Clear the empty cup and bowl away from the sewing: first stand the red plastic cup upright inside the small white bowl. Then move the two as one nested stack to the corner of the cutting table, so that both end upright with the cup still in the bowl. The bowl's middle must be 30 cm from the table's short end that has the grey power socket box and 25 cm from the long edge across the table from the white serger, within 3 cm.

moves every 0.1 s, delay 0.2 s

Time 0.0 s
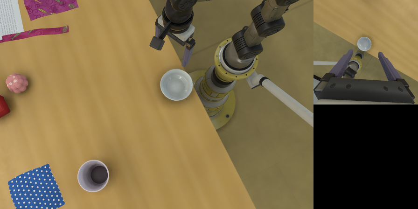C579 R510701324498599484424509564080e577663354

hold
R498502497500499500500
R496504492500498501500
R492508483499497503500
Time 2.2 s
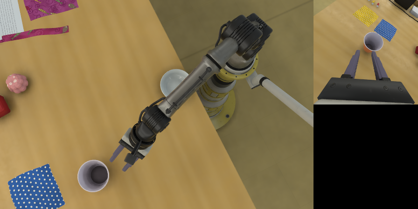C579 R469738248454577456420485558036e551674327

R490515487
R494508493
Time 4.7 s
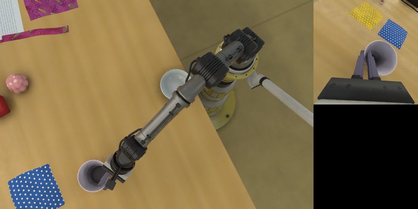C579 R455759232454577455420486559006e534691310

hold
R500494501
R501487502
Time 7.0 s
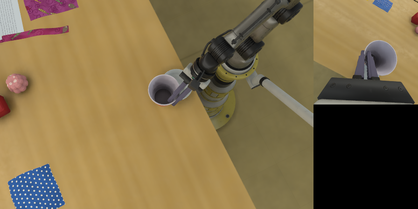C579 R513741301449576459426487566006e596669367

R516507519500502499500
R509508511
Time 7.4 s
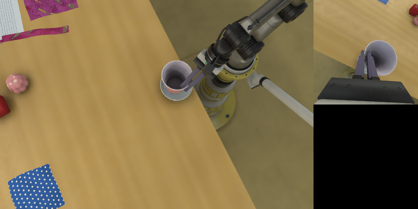C579 R522744312448576461429487569006e611674377

hold
hold
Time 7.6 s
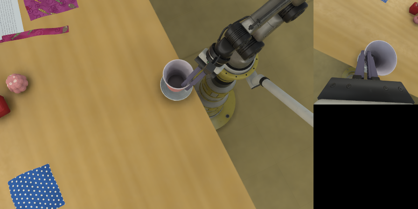C579 R523745312448576462429486569006e612675377

R499506500
R499513500
R500520501
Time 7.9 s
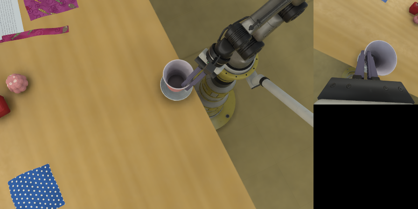C579 R523745312448577462429486569006e611674378

R500523501
R500520500e494503495
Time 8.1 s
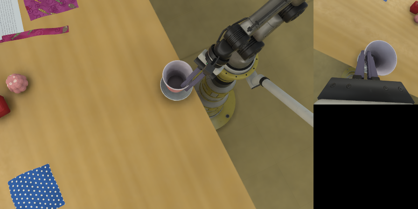C579 R523748312448577462429486569006e610674377

R500513500e497504497
R500506500
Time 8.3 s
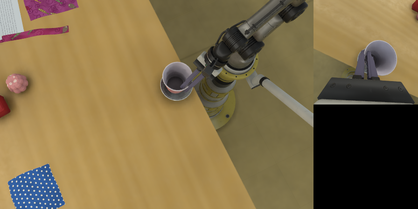C579 R523753313448576462429486569006e609674375

R500502500500500500517
hold
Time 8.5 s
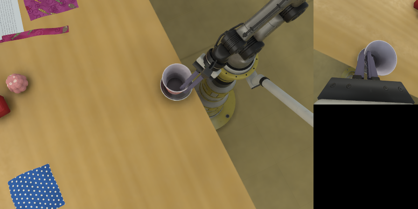C579 R523756313448576462429486569006e608675375

hold
hold
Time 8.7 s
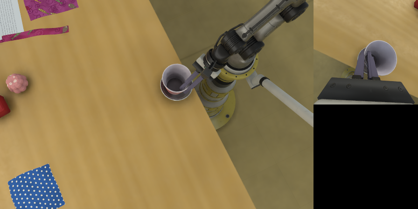C579 R523757313448576462429486569014e608675374

hold
hold
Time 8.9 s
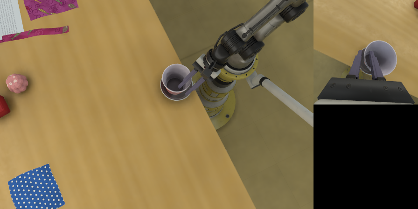C579 R523757313448576462429486569023e608675374

R503496502
R506491504
R511485508500499500500
R516480510501498500500
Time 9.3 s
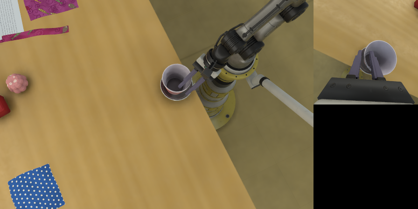C579 R523756313448576462429486569023e608675375

R521482510504493501500
R524488508506489503500e520520524
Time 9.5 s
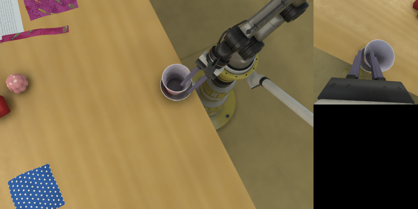C579 R525753314448576462429486569023e613677378

R522498504506487503500e512518522
R517508502507487502495e504511514
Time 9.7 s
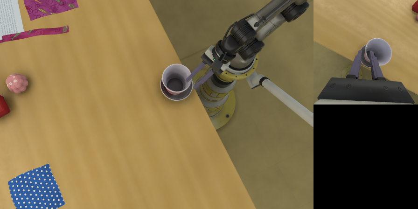C579 R529749316449577462427485567023e618680382

R508521501508488503500e497506503
R500530501508490504500e492502494
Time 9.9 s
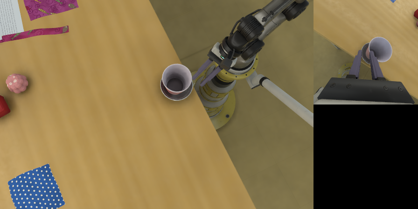C579 R535748318451577460420479557023e621684388

R495532501507493503500e490502488
R493529501505496502500e490501486
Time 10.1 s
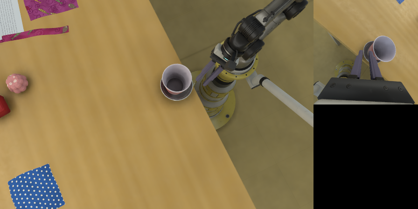C579 R537752318453579460416474548018e621686389

R494522500e492499489
R497515500
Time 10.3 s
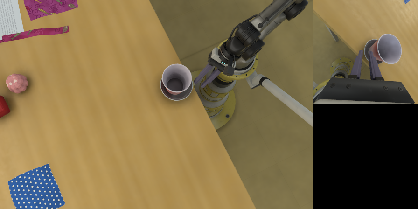C579 R536757318453580462414470542018e619686386

hold
R499502500
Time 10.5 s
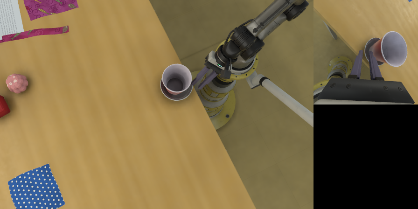C579 R535764318453580463414468539018e617686383

hold
R500500500
